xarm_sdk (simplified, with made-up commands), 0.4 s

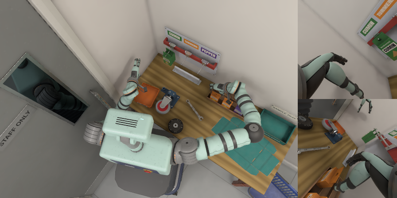R 470 -337 992, 5 -2 -100, 37 93 0, 66, tips 13 0 104, 17 79 105, 3 79 105. L 490 148 1123, 64 9 -76, -76 -11 -65, 81, tips 13 10 103, 18 -89 104, 3 -90 105. Base. Camera -110 -254 2406, 30 21 -93, 23 -96 -15
right.set_servo_cartesian([469.9, -337.0, 991.9, 179.9, 3.2, 158.5])
right.set_gripper_position(697)
right.move_thumb(12.8, 0.0, 104.5)
right.move_index(17.4, 78.7, 105.3)
right.move_middle(2.9, 78.7, 105.1)
left.set_servo_cartesian([490.0, 148.3, 1123.2, -139.7, -0.1, -82.0])
left.set_gripper_position(850)
left.move_thumb(12.7, 10.3, 103.3)
left.move_index(17.8, -89.1, 104.2)
left.move_middle(3.4, -89.6, 105.2)
base.move(0.0, 0.0, 0.0)

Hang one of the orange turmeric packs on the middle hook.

right.set_servo_cartesian([469.4, -336.2, 975.5, 180.1, 3.2, 158.3])
right.set_gripper_position(700)
right.move_thumb(12.8, -0.2, 104.4)
right.move_index(17.3, 78.9, 105.3)
right.move_middle(3.0, 78.9, 105.2)
left.move_index(17.8, -89.0, 104.3)
left.move_middle(3.4, -89.5, 105.3)
base.move(-0.2, -0.1, 0.0)
